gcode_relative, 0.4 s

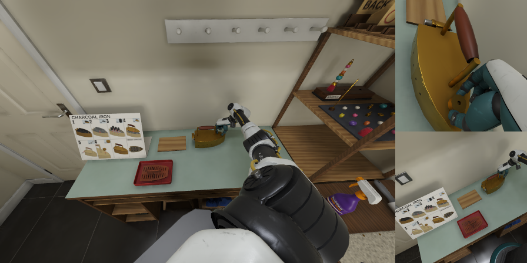R 431 -596 89, -2 7 -100, 94 34 0, 11, tips 15 28 124, 16 64 125, 7 44 72, -10 40 64, -21 39 58. Base. Camera 52 -60 761, 53 -46 -72, -66 -75 0

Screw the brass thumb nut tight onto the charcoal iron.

G91 G1 X-1.6 Y-1.0 Z0.7 A1.4 B0.8 C-23.0 S0.0
M100 (thumb) -0.7 -2.5 1.2
M100 (index) -0.5 1.9 1.0
M100 (middle) 0.1 0.1 -2.7
M100 (ring) 0.1 0.0 -3.1
M100 (little) 0.0 0.1 -1.6
